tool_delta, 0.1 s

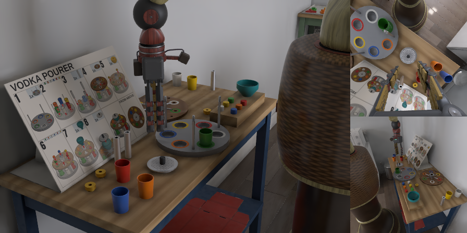R -57 480 1053, 1 100 1, 10 1 -99, 55. Camera 1448, 0 41 91, 100 1 0

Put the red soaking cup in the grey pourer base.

R455526517499499500500
